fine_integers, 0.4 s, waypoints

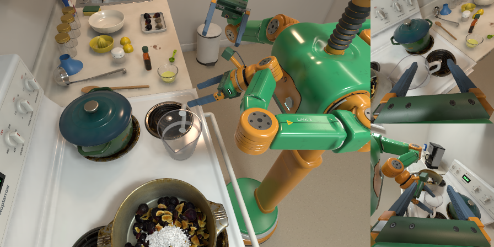R 272 -150 373, 45 84 -31, 89 -40 22, 80. L 344 -109 207, 70 -37 -61, -52 -85 -9, 80. Camera 469 374 716, -11 -59 -80, -98 19 -1
27209,-15026,37292,-17526,-13500,-14732,8000,34401,-10901,20653,25574,-7848,13034,8000

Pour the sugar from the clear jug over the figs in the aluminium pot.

done
